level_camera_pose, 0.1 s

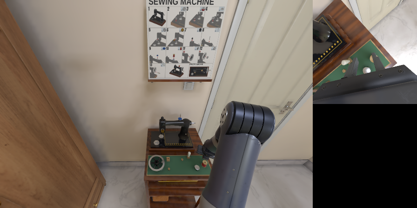R 334 695 437, 17 90 39, 91 0 -41, 43. Base. Head 0 32. Camera 810, 0 53 85, 100 0 0
R583674359517590539591500459043 B500500500 E500500

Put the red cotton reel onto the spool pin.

R588680356519590538589500455043
